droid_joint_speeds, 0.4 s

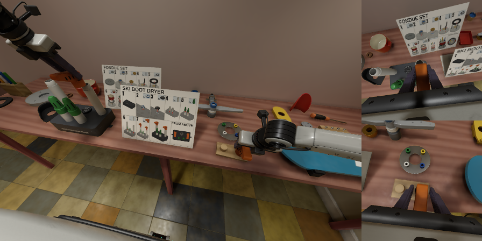R joints 88 48 -107 114 -126 67 81, 510 -208 60, 43 -3 -90, -7 -100 0, 54. L joints 93 67 -63 63 -100 92 -7, 560 569 311, 42 -1 -91, -1 -100 0, 35. Torso joints 354. Base. Head 11 45. Camera 150 16 545, 69 14 -71, 19 -98 0

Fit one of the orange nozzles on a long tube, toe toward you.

[0.00, 0.00, 0.00, 0.00, 0.00, 0.00, 0.00, 0.84, 0.00, 0.00, 0.00, 0.00, 0.00, 0.00, 0.00, 0.84, 0.000, 0.000, 0.000, 0.000, 0.00, 0.00]
